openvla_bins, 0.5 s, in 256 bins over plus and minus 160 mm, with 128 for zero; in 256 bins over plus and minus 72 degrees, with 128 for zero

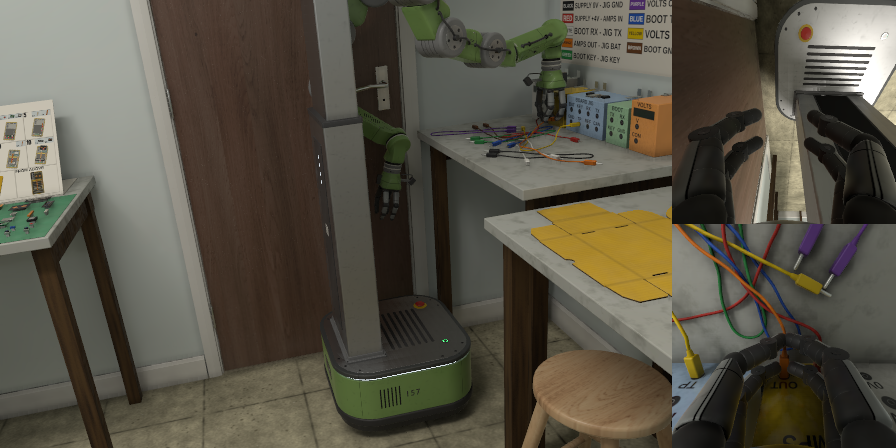R 683 -342 1907, 10 93 35, -22 -32 92, 0, tips 18 -2 146, 18 7 146, -18 11 145, -18 -11 145. L 169 -38 2077, -14 94 30, 19 33 -93, 50, tips 18 33 146, 18 -33 146, -18 -33 146, -18 33 146. Base. Camera 1305, -10 -93 -35

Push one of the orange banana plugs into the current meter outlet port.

110 114 123 128 131 129 56 128 88 144 128 173 153 128 168 149 128 88 149 128 128 128 128 128 128 102 128 128 128 128 128 128 128 128 128 128 128 128 128 128 128
